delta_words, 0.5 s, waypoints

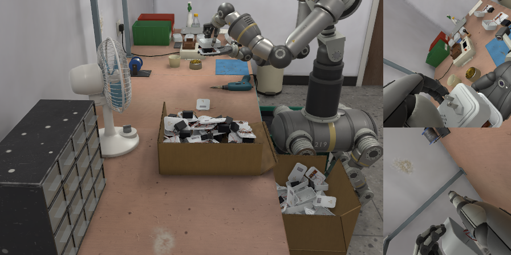R 91 550 1884, -51 -83 -23, -80 55 -22, 23, tips 47 87 62, 23 120 82, 3 126 89, -15 122 82, -33 103 71. L 83 554 1859, -24 97 6, 32 14 -94, 52, tips 13 -5 105, 19 -70 106, 5 -69 106, -8 -36 47, -18 -35 43. Camera 1533, 0 48 88, 100 1 0

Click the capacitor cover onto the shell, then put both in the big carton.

R left 1 tipaway 0 open 1t500501500i500500500m500502497r500499501 L down 19 close 16t499489500i500505500m501507499r500500500l500500500
